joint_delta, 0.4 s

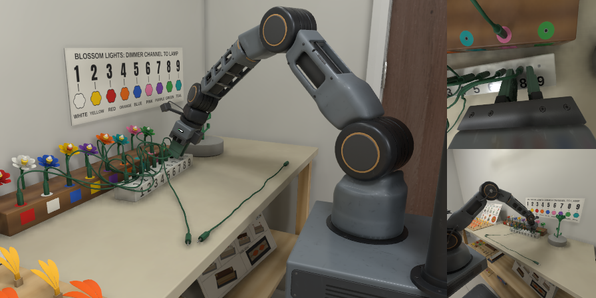R joints 24 38 89 26 30 -46, 615 -207 59, 47 2 -88, 3 -100 -1, 20. Torso joints 391. Base. Camera 51 790 366, 37 -89 -25, -92 -38 0

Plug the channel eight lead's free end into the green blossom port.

R499477511478511526500 B500500500
